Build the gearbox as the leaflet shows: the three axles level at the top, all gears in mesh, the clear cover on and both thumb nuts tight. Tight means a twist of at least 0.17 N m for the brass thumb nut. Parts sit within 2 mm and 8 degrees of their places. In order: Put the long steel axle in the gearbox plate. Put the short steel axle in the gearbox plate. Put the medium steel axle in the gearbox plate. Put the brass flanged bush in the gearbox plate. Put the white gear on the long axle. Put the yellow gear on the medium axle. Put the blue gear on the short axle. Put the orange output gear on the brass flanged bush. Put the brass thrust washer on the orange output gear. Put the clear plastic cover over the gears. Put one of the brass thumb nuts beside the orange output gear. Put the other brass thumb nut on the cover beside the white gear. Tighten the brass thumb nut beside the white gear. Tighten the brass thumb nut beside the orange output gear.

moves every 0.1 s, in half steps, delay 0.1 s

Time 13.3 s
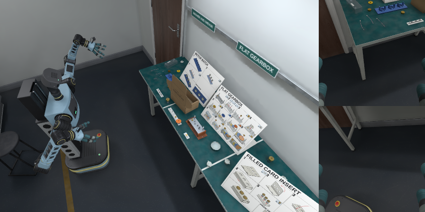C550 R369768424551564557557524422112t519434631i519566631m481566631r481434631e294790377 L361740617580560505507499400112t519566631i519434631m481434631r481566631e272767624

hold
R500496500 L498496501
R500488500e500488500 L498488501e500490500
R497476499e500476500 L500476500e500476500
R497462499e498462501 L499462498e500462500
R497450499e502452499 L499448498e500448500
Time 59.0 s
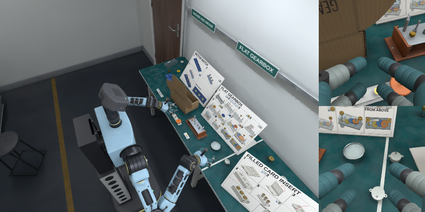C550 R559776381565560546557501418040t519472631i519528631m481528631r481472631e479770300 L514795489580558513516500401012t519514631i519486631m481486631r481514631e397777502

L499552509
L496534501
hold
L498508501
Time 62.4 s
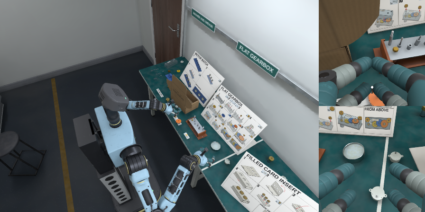C550 R559776381566560546557500418040t519472631i519528631m481528631r481472631e479770300 L522782474578559520524500403000t519507631i519493631m481492632r481509632e414783495

L637486415501486497500e650486411
L640510433501488497500
L621532460501490497500
L593548483
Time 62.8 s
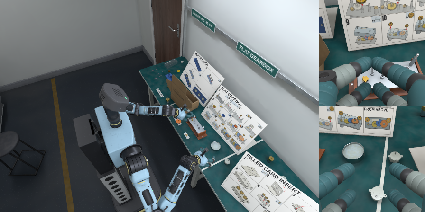C550 R559777381566560546557500418040t519472631i519528631m481528631r481472631e479770300 L545781460576559527533500406000t519507631i519493631m481492632r481509632e443782479

L556554497
L526550504
L508536506
L499520504500500500500
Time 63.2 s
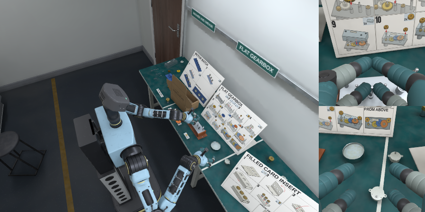C550 R559777381565560546557501418040t519472631i519528631m481528631r481472631e479770300 L553787460576558528534500406000t519507631i519493631m481492632r481509632e445781475

L499508503
hold
hold
hold
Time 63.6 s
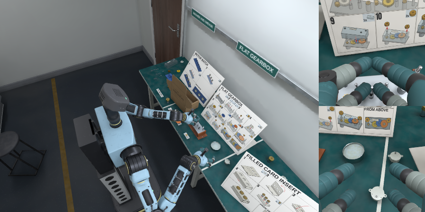C550 R559777381565560546557501418040t519472631i519528631m481528631r481472631e479770300 L553789460576558528534501406000t519507631i519493631m481492632r481509632e445781475

hold
hold
L497500503
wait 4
L496502501
L494506502502500499500
L494508502
L496510501
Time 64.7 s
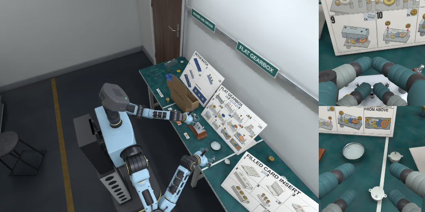C550 R559777381565560546557501418040t519472631i519528631m481528631r481472631e479770300 L553790460576558528534501406000t519507631i519493631m481492632r481509632e444782475

hold
hold
hold
hold
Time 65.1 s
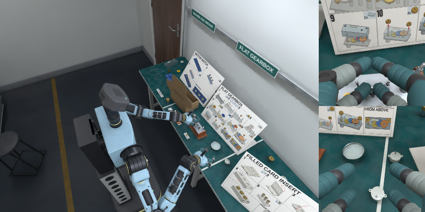C550 R559777381565560546557501418040t519472631i519528631m481528631r481472631e479770300 L553791460576558528534501406000t519507631i519493631m481492632r481509632e444782475

hold
hold
L496502501
L496506501
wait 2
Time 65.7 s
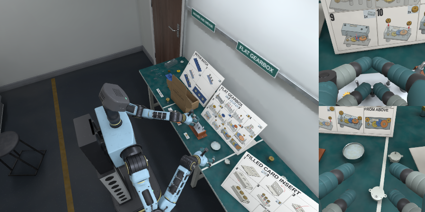C550 R559777381565560546557501418040t519472631i519528631m481528631r481472631e479770300 L552792460576558528534501406000t519507631i519493631m481492632r481509632e444782475

hold
L498500501
hold
hold
hold
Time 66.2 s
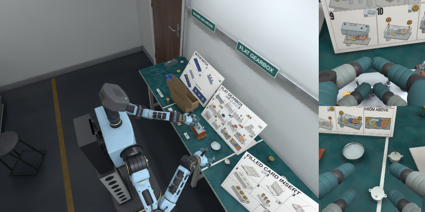C550 R559777381565560546557501418040t519472631i519528631m481528631r481472631e479770300 L552792460576558528534501406000t519507631i519493631m481492632r481509632e444782475

hold
Lt500502500i500499500m500501499r500499499
Lt500507500i500494500m500495499r500505499
Lt500510500i500490500m500491499r500508499
Lt500509500m500491499r500508499
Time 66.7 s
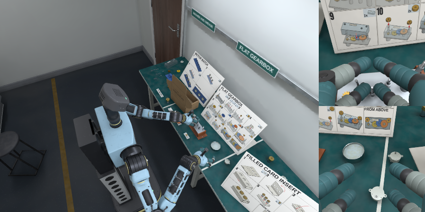C550 R559777381565560546557501418040t519472631i519528631m481528631r481472631e479770300 L552792460576558528534501406004t519510631i519490631m481490631r481511631e444782475

hold
Lm500497500r500503500
hold
hold
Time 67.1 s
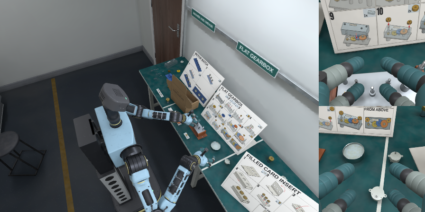C550 R559777381565560546557501418040t519472631i519528631m481528631r481472631e479770300 L552792460576558528534501406018t519518631i519483631m481483631r481517631e444782475

hold
L498496501e504496507
L498492501
L496484501
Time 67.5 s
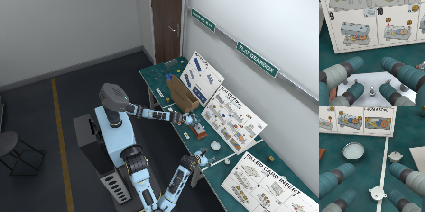C550 R559777381565560546557501418040t519472631i519528631m481528631r481472631e479771300 L552792460576558528534501406019t519518631i519483631m481483631r481518631e444782475

L496470501
L494452500
L477432499500502500500
L449422499500506500500
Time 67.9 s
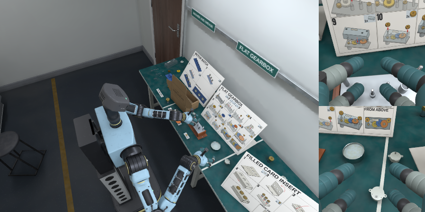C550 R559776381565560546557501418040t519472631i519528631m481528631r481472631e479771300 L552787460576558528534501406019t519518631i519483631m481483631r481518631e445781476

L407432512500512500500e455510544
L370456528500516500500e414520565
L352492549500520500500e370522585
L349524566498524501500e337512593
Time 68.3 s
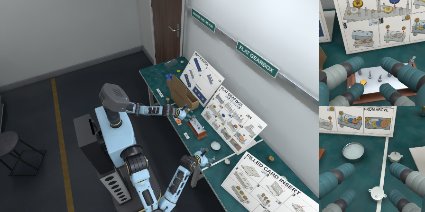C550 R559777381565560546557501418040t519472631i519528631m481528631r481472631e479771300 L538778462578558523528501404019t519518631i519483631m481483631r481518631e439782481

L362556581498524501500e314492596
L384576591499524503500
L430594591501522502500
L475602586501520502500
